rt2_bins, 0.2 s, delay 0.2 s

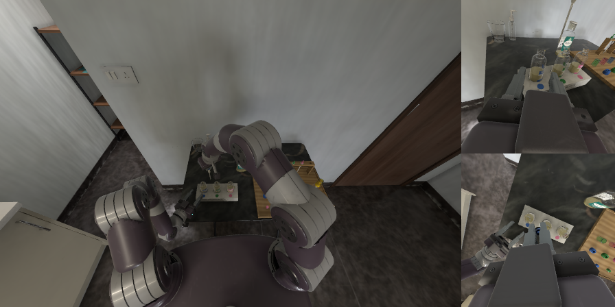R 489 60 265, 31 16 -94, 48 -88 0, 11. L 425 143 103, 85 -49 -18, -50 -86 -1, 50. Base. Head -6 49. Camera 20 -6 892, 66 -7 -75, -10 -100 0

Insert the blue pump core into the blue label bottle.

0 127 136 127 128 128 132 255 128 128 128 128 128 128 119 128 128 128 128 128
